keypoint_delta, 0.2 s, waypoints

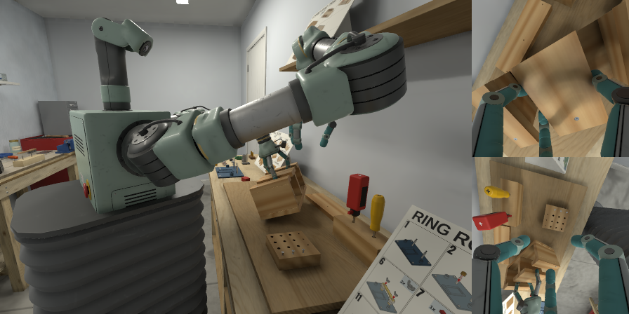R 188 101 611, 0 100 0, -99 0 12, 75, tips 0 -45 146, 39 23 147, -39 23 147. L 180 289 927, 40 91 -14, -34 0 -94, 85, tips 0 73 145, 30 -28 146, -25 -29 145. Base. Camera 462, 0 22 97, 100 1 0

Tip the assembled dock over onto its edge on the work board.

R500500499504500501495500502t500500500i500500500m500500500 L480506508524490507512492479t499454499i501533494m502536492 B500500500
